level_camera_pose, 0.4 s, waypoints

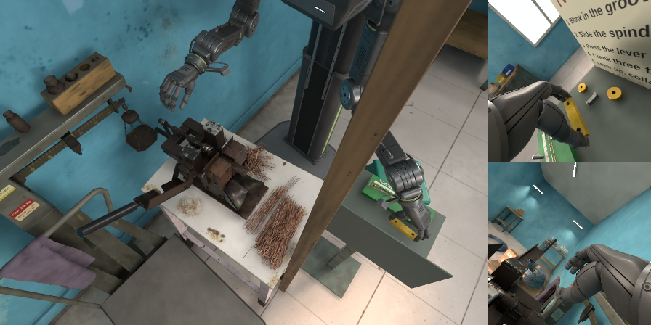R -202 640 556, -35 75 -57, -39 -67 -64, 35, tips 12 15 105, 18 63 106, 3 63 105, -10 64 102, -23 65 92. L 446 840 264, 1 100 0, -70 0 72, 72, tips 13 1 105, 20 -82 105, 6 -83 106, -8 -34 48, -18 -35 43. Base. Camera 925, -2 87 50, 100 2 0
R450660389465575443461433436035t500500500i500500500m500500500r500500500l500500500 L612710316501600500430500572072t500500500i500500500m500500500r500500500l500500500 B500500500

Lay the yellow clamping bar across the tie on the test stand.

R450660389465574443461433437036t500499500i500501500 L618706323500600500486500599057t500486501i499510502m500505500r500499499
